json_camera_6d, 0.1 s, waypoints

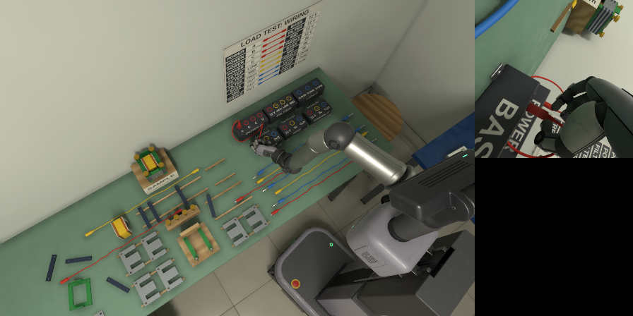R 92 -76 1407, -16 -69 70, -98 8 -15, 8, tips 15 24 91, 15 54 92, 5 36 63, -8 34 56. Base. Camera 1329, 1 -40 -92
{"arm": {"position": [0.092, -0.076, 1.407], "rotation": [-0.053, 0.718, 0.694, -0.985, 0.077, -0.155], "gripper": 0.008, "thumb": [0.015, 0.024, 0.091], "index": [0.015, 0.054, 0.092], "middle": [0.005, 0.036, 0.063], "ring": [-0.008, 0.034, 0.056]}, "base": [0.000, 0.000, 0.000]}

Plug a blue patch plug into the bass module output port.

{"arm": {"position": [0.095, -0.094, 1.327], "rotation": [-0.062, 0.721, 0.690, -0.984, 0.070, -0.162], "gripper": 0.011, "thumb": [0.014, 0.023, 0.091], "index": [0.015, 0.056, 0.092], "middle": [0.006, 0.036, 0.063], "ring": [-0.008, 0.034, 0.055]}, "base": [0.000, 0.000, 0.000]}
